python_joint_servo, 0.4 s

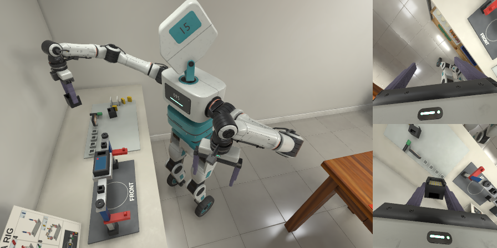R joints 121 40 -103 55 -75 110 11, 542 -374 377, 0 -1 -100, -7 100 -1, 58. L joints 168 79 -135 111 -66 115 -119, 316 415 348, 0 0 -100, 48 -88 0, 128. Torso joints 398. Base. Camera 694 643 989, -52 -53 -67, -74 67 4
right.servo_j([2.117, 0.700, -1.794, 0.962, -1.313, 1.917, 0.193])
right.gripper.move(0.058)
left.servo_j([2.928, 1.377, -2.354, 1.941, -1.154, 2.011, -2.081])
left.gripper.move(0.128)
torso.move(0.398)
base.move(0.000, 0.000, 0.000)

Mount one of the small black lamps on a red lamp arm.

right.servo_j([2.119, 0.701, -1.794, 0.966, -1.313, 1.917, 0.197])
right.gripper.move(0.048)
left.servo_j([2.929, 1.381, -2.354, 1.942, -1.156, 2.013, -2.082])
base.move(-0.001, 0.000, 0.030)
